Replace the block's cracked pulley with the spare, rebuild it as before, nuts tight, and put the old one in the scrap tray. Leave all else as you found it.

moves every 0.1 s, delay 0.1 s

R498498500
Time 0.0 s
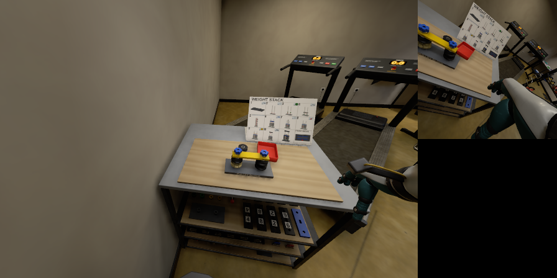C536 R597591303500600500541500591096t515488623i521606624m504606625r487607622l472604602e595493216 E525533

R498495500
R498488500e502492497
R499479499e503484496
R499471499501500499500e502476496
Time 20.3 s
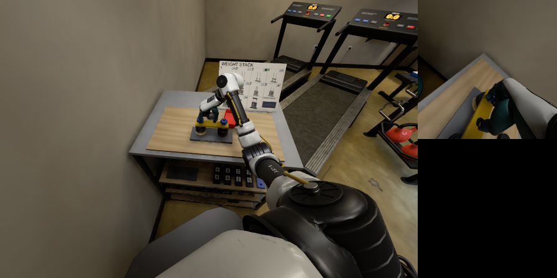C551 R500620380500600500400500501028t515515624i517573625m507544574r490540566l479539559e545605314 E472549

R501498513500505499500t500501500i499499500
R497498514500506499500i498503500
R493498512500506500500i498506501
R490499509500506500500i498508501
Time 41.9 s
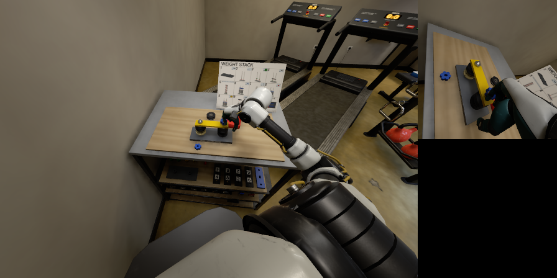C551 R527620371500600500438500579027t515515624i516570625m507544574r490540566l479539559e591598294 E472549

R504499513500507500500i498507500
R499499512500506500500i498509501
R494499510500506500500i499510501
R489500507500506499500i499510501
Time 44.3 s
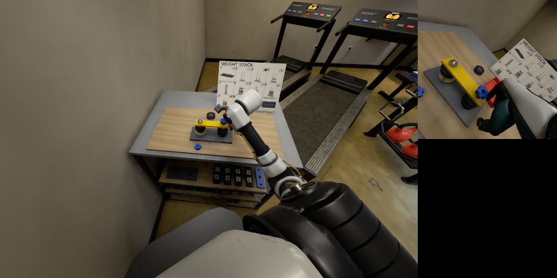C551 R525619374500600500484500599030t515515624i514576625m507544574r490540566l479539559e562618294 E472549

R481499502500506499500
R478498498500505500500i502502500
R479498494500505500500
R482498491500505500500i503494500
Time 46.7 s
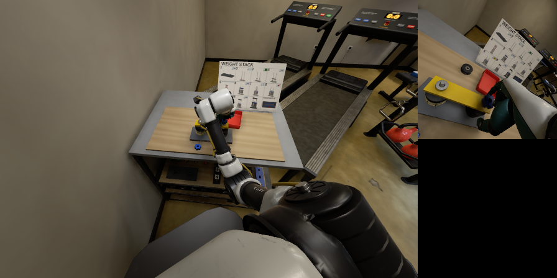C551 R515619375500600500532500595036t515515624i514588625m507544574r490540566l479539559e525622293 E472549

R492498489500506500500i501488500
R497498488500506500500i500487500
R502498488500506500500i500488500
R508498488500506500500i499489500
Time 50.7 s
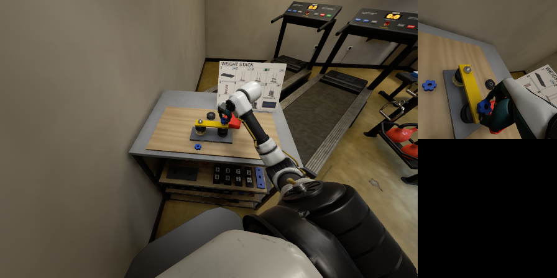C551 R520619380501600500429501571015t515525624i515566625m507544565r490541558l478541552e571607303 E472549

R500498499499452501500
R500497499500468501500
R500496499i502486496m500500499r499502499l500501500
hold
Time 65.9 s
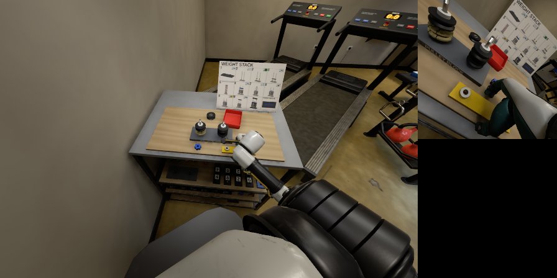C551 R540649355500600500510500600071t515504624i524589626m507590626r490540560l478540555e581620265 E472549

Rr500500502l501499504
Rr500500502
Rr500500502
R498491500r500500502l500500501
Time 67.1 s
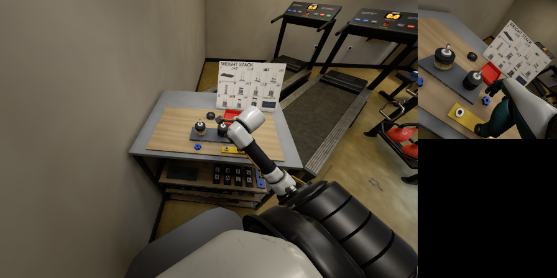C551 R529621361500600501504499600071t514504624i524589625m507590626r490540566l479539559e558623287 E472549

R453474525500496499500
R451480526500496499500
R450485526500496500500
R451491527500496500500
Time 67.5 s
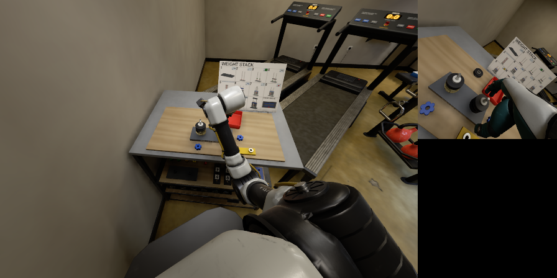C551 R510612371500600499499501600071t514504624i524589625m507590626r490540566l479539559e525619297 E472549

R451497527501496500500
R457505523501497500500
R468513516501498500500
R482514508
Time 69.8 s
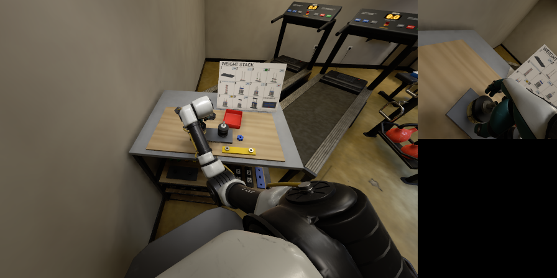C551 R489632383500600500492500600071t514504624i524589625m507590626r490540566l479539559e513619291 E472549

hold
Rt501512500i500488500m500488500
hold
Rt500511500i500489500m500489500
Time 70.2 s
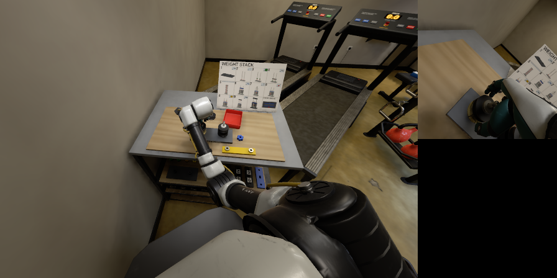C551 R489632383500600500492500600054t515511625i524581626m507581626r490540566l479539559e513619291 E472549

Rt500502500i499501500m499499499
Rt500510499i499498499m499496498r500500498l500500498
Rt501519497i499494499m499493497r500500497l501500497
Rt501521497i499491499m500490498
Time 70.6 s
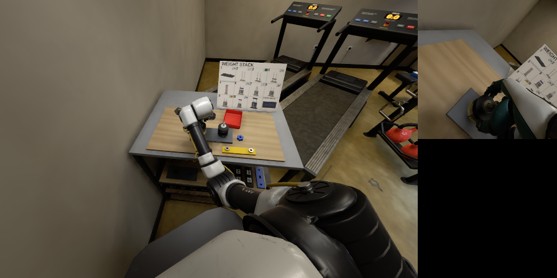C551 R489633383500600500492500600052t515514624i524580625m506580625r490540564l479539558e513619291 E472549

Rt501522497i499488499m500487498r500500497l501501497
R500492499r500500497
R500482499t501522496l500500498
R499473499r500500497l500500498
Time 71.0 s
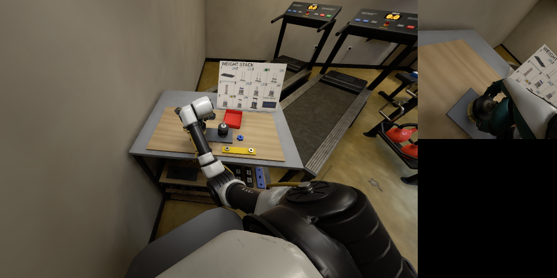C551 R489630383500600500492500600050t515513625i524579625m506579626r490540561l479540555e513619292 E472549

R499469499
R499469498r500501497l500501498
R500468499
R499469499
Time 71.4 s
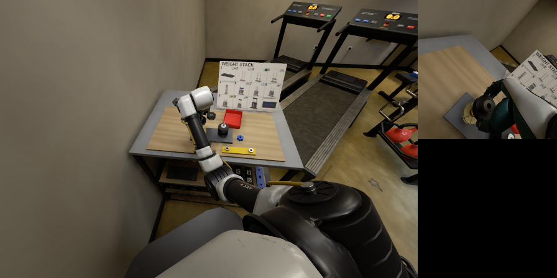C551 R489619383500600500492500600050t515514625i524579625m506579626r490541558l479540553e510615297 E472549

R497468501r500501499l500501499
R491474504
R485487508
R479505512r499501499l500501499
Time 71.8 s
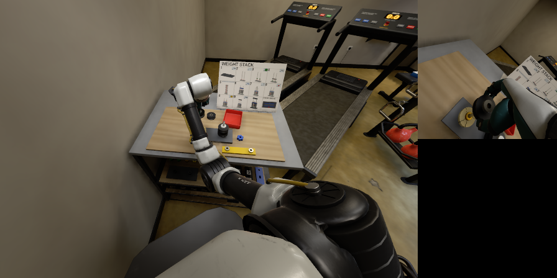C551 R486610385500600500492500600050t515514625i524579625m506579626r490542557l478541552e506609301 E472549

R474522515
R471535517
R471543517
R472547517
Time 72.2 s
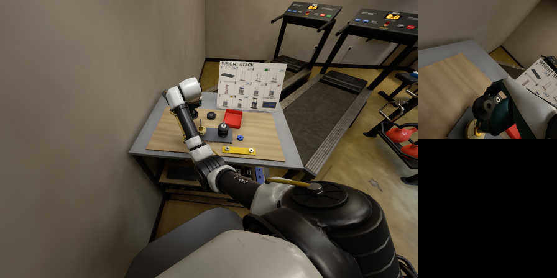C551 R476622392500600499492501600050t515514625i524579625m506579626r490542556l478542551e502607301 E472549

R473548516
R476546514
R481541511
R487532507
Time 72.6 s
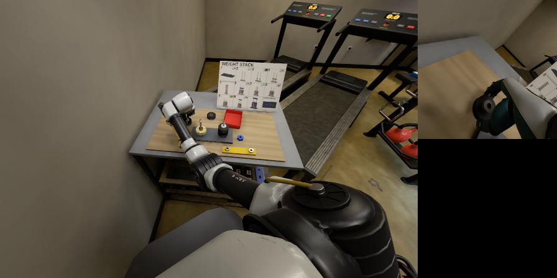C551 R466641398501600499492501600050t515514624i524579625m506579626r490542556l478542551e500605302 E472549

R493522503
R497512500
hold
R500500499t500522496r500501500
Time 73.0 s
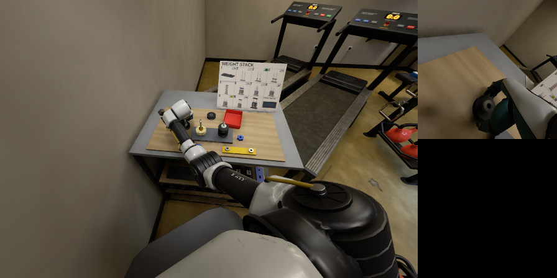C551 R465648399500600500492500600050t515514624i524579625m506579626r490542556l478542551e499604302 E472549

R500498499501500500500
hold
hold
Rt501517498i499492499m500491498
Rt500506500i500497500m500497500
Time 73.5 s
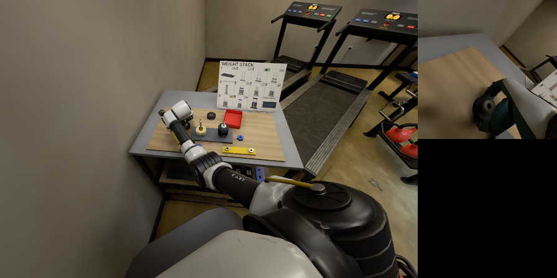C551 R465648400500600500492500600050t514514624i524579625m506579626r490543556l478542551e499604302 E472549

Rt500499500i500501500m500501500
Rt500497500i500503500m500503500
Rt500496500i500505500m500505500
Rt501490500i500511500m500511500r500498503l501498502
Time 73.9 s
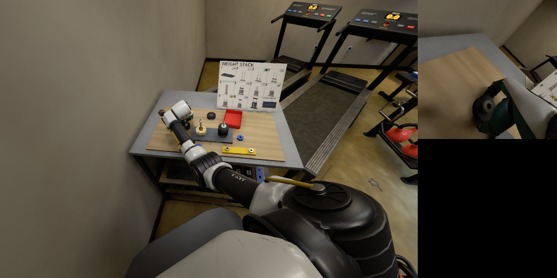C551 R465648400500600500492500600057t514510625i524582626m506582626r490543556l478542551e499604302 E472549

Rt501493500i500508500m500508500r500497504l500499503
Rr500498507l500499504
Rl500499503
Rr500500504l501498504
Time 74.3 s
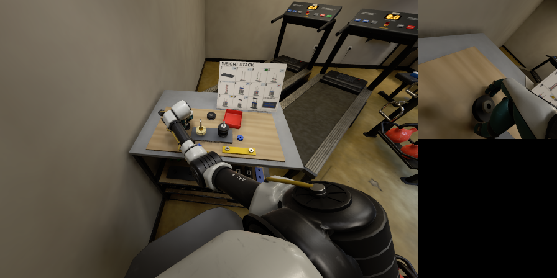C551 R465648400500600500492500600072t515503625i524590626m506590626r490540563l478540555e499604302 E472549

R500496498
R500485498t500501500r500500502l501499503
R501471498r500500502
R506458495
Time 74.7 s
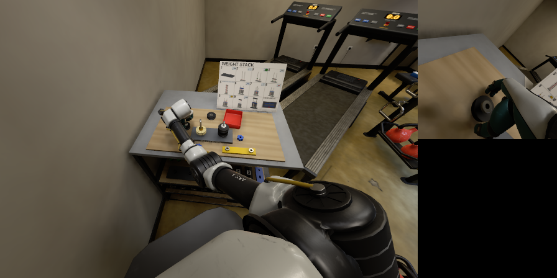C551 R465643399500600500492500600071t515504625i524590626m506590626r490540565l479539558e499604302 E472549

R514454489l500500501
R525456481
R534460476
R541464472
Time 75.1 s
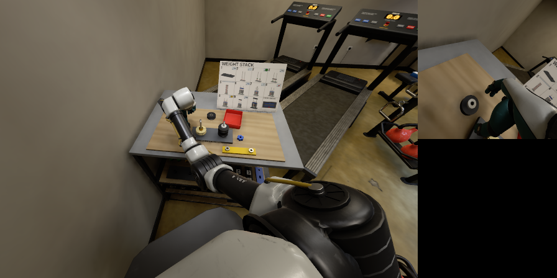C551 R474626393500600501492499600071t515504625i524590626m506590626r490540566l479539559e502608300 E472549

R542468471
R537475475
R528482480
R515489488
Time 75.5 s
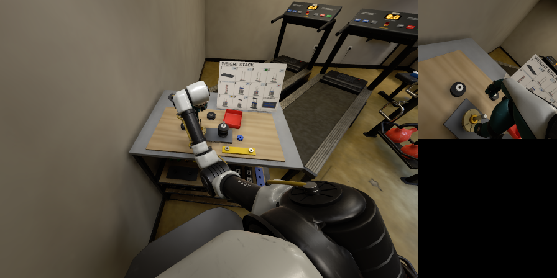C551 R488616384500600501492499600071t515504625i524590626m506590626r490540566l479539559e509614298 E472549

hold
R500498499
hold
hold
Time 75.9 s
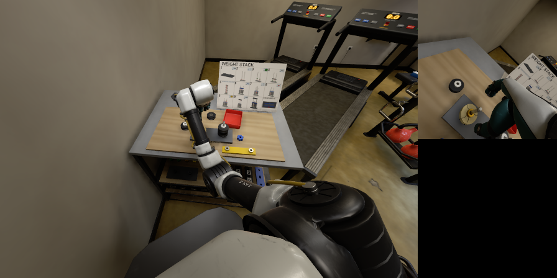C551 R490615383500600500492500600071t515504625i524590626m506590626r490540566l479539559e510614298 E472549

R500509499
R499520499
R499532498
R499535498
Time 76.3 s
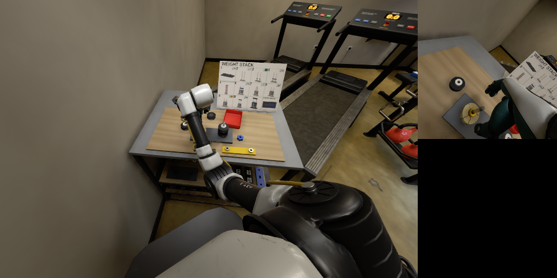C551 R489622383500600500492500600071t515504625i524590626m506590626r490540566l479539559e511616295 E472549

R499538498
R499537499
R500530499
R500521499
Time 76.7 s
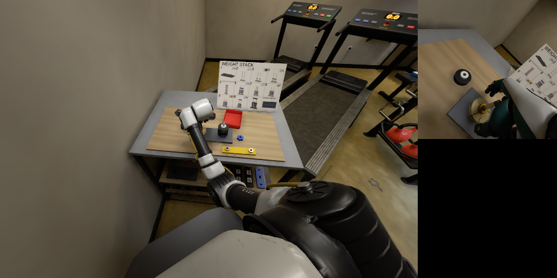C551 R489637383500600500492500600071t515504625i524590626m506590626r490540566l479539559e514621290 E472549

R500511499
hold
hold
hold
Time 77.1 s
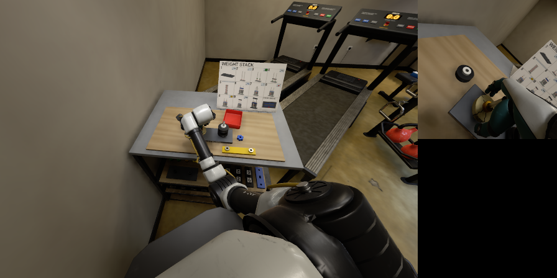C551 R489641383500600500492500600071t515504625i524590626m506590626r490540566l479539559e515622289 E472549

Rt500511500i500489500m500489500
hold
Rt500510500i500489500m500488500
Rt500497500
Rt500503500i500498500m500498499
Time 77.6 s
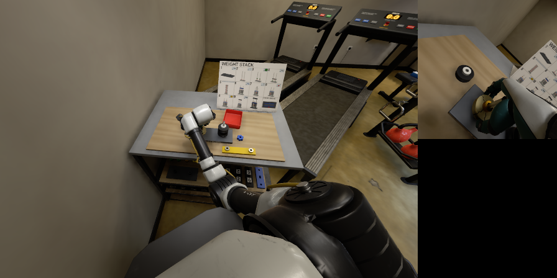C551 R489640383500600500492500600053t515512625i524579626m506580626r490540566l479539559e515621289 E472549

Rt501513498i499495499m500496498r500500497l500501498
R499498498t502523497i499492499m500493498l501500497
Rt502522497i499491499m500491498r500500497l501501497
Rt501523496i499487498m500488497r500500497l501501497
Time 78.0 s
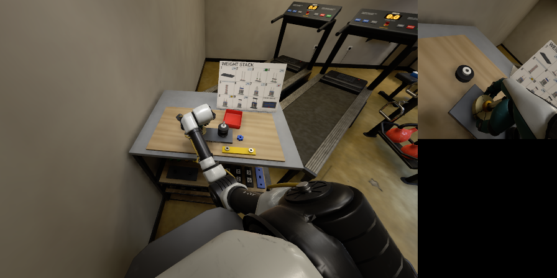C551 R489641383500600500492500600051t515513624i524579626m506579625r490540564l479539557e515622289 E472549

Rr500500497
R499492499r500500497l500500498
R500483499r500500497l500500498
R500474499
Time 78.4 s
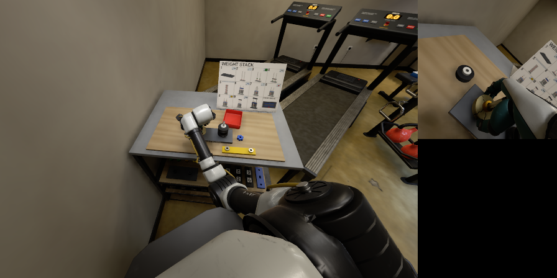C551 R489639383500600500492500600050t514514624i524578625m506579625r490540560l479540554e514621289 E472549

R500471499t502522496r500501497l500501498
R499470499
R499470498
R499470498r500501499l500501499
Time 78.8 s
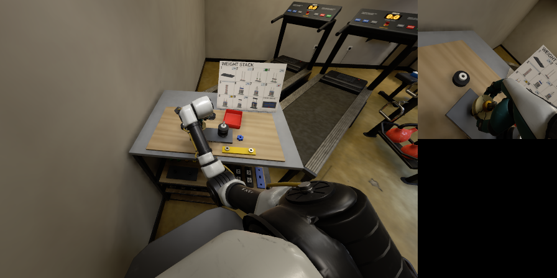C551 R489629383500600500492500600050t514513624i524578625m506579625r490541557l478541552e512618293 E472549

R500469499
R500469499
R500469499t503523496r500501499
R499470502500498500500
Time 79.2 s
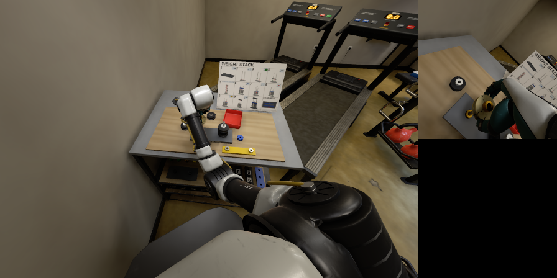C551 R489617383500600501492499600050t514513624i524578625m506579625r490542557l478542551e510614297 E472549

R498473507499497500500
R498484515499496500500
R498498522500496500500
R497515529501495500500
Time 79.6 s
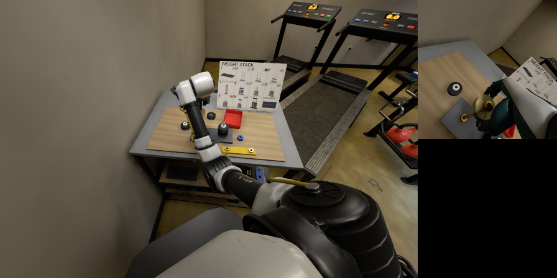C551 R489609388500600499488501599050t515513624i524578625m506578625r490542556l478542551e510609304 E472549

R496528533501494500500
R497537534500493500500
R497542533500492500500
R497543531501492500500
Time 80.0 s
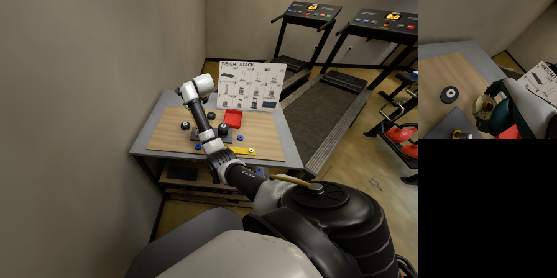C551 R488622401500600499479501598050t515513624i524578625m506578625r490542556l478542551e514606309 E472549

R496545528501493501500
R497543525501493501500
R498538519501494500500
R499529512502496500500
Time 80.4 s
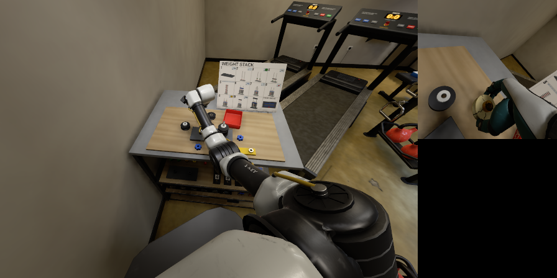C551 R486640412500600499470501595050t515513624i524578625m506578625r490542556l478542551e515600314 E472549

R499521504
R499512500501499500500
R499504498
hold
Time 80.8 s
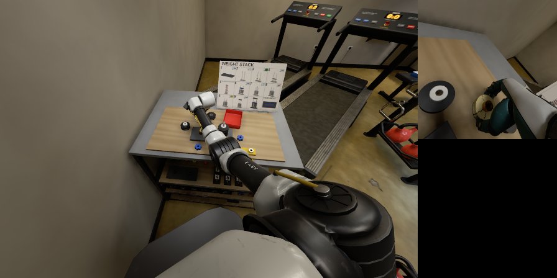C551 R486648415500600500467500594050t515513624i524578625m506578625r490542556l478542551e514599315 E472549

Rt501523496m500489498r499501500
hold
Rt500517498i499491499m500492499
Rt500506500i500497500m500497500r501500500
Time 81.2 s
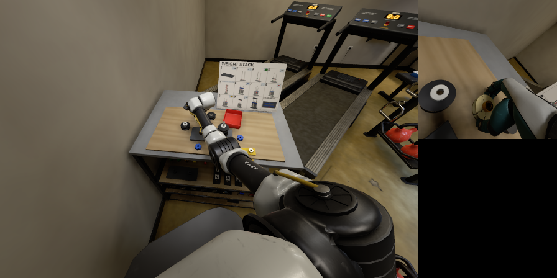C551 R486648415500600500467500594050t515513624i524578625m506578625r490543556l478542551e514599315 E472549

Rt500499500i500501500m500501500r501499500
Rt501497500i500503500m500503500
Rt501496500i500505500m500505500
Rt500490500i500511500m500511500r500498503l501498502
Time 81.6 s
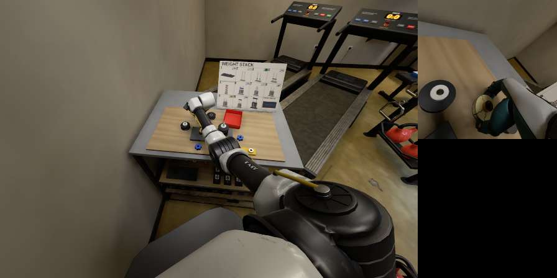C551 R486648415500600500467500594057t515510625i524581626m506582626r491542556l478542551e514599315 E472549

Rt500493500i500509500m500509500r500498506l501497503
Ri500505500l500498506
Rt500500499l500499504
Rt500501500m500500499r499500502
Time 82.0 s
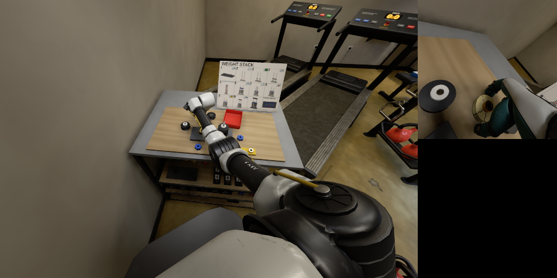C551 R486648415500600500467500594072t515503624i524590626m506590626r491540562l478539556e514599315 E472549

R500495499r499500502l500500502
R500484499
R501472499r500500502
R505468501501503500500r500500502l501500502
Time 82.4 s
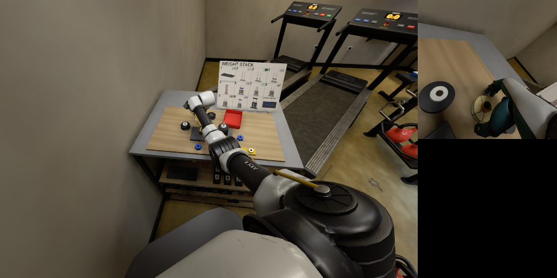C551 R486643415500600500467500594071t515504625i524590626m506590625r490540564l478539558e515599315 E472549

R511472503500507500500
R525481510500512500500
R537489516500516500500
R541498517500516500500
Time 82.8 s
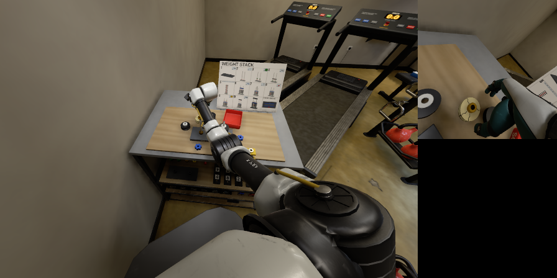C551 R496635419500600500481500598071t515504625i524590626m506590625r490540566l479539560e518597318 E472549

R532501513500513500500
R518500507
hold
hold
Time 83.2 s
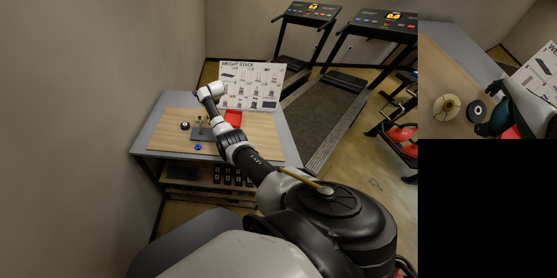C551 R504636423500600500493500600071t515504625i524590626m506590625r490540566l479539560e520594320 E472549

hold
hold
R501505499
R501511499
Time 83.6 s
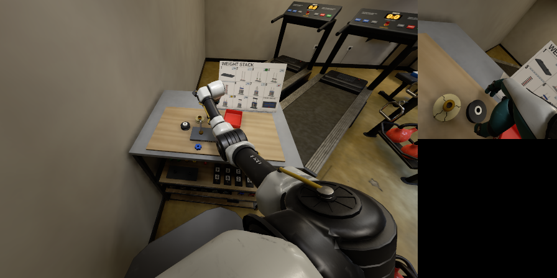C551 R504637423500600500492500600071t515504625i524590626m506590625r490540566l479539560e520594320 E472549

R501518499
R500521499
R499520498
R499515498
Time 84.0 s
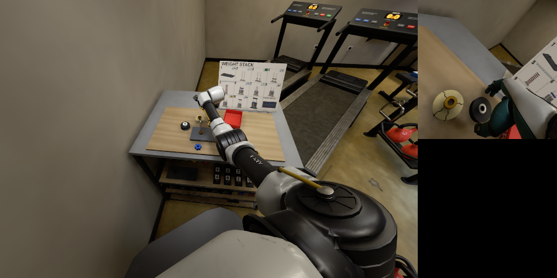C551 R504646423500600500492500600071t515504625i524590626m506590625r490540566l479539560e520594320 E472549

R500507498
hold
hold
hold
hold
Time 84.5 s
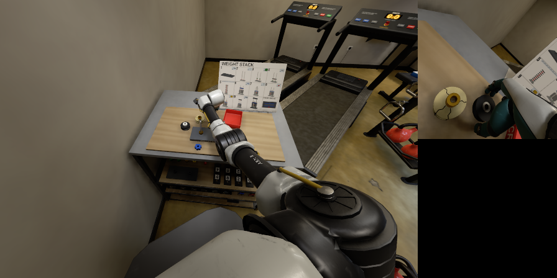C551 R504648423500600500492500600071t515504625i524590626m506590625r490540566l479539560e520594320 E472549

Rt500511500i500489500m500488501
hold
Rt500510500i500489500m500488500
Rt500498500
Rt500503500i499499500m500498499l500500499
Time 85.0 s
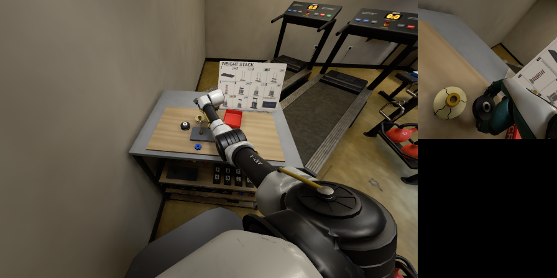C551 R504648423500600500492500600052t515512625i524579626m506580626r490540566l479539560e520594320 E472549

Rt500513498i499496499m500495498r500500498l500500498
Rt501523497i499493499m500492498r500500497l501500497
Rt501522497i499491499m500491498r500500497
Rt501523496i499488498m500487497r500500497l501501497
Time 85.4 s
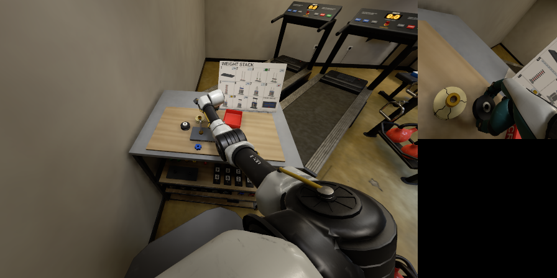C551 R504648423500600500492500600050t515514624i524579625m506579625r490540564l479539558e520594320 E472549

Rt501522496r500500497
R499490497l500500498
R497478494r500500497l500500498
R495466487
